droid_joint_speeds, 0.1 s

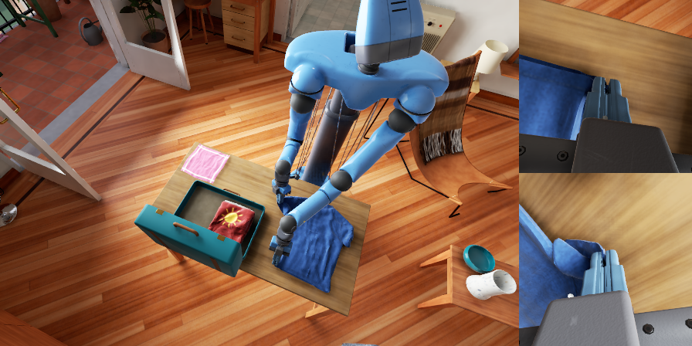R joints 6 -18 138 7 -105 37, 358 -219 43, 28 9 -96, -61 -75 -25, 3. L joints -39 47 42 -18 -62 37, 667 -181 26, 53 -7 -85, -12 -99 1, 4. Torso joints 599. Base. Camera 998 -238 1310, -52 -8 -85, -22 97 4

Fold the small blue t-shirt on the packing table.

[0.26, 0.07, 0.14, 0.51, -0.15, -0.33, 1.00, 0.08, -0.04, 0.20, 0.23, -0.11, -0.20, 0.94, 0.000, 0.000, 0.000, 0.00]
